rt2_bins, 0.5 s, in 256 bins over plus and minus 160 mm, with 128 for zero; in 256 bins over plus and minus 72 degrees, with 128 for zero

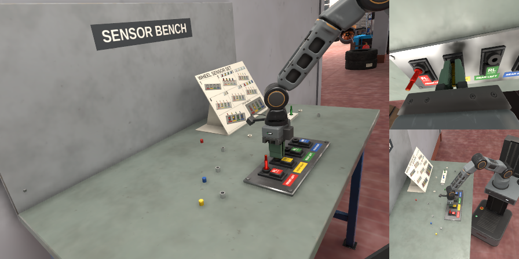R 454 -306 45, 0 0 -100, -90 -43 0, 8. Base. Camera 962 292 435, -34 -87 -34, -90 41 -13

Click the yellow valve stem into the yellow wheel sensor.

0 128 128 118 128 128 128 254 128 128 128
